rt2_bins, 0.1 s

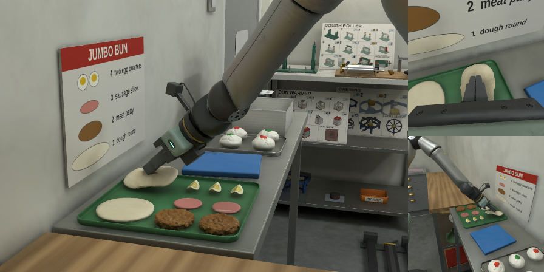R 652 -133 47, 73 -15 -67, -21 -98 0, 1. Camera 310 789 359, 24 -94 -25, -97 -25 1

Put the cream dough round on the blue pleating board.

0 128 128 129 128 128 128 255
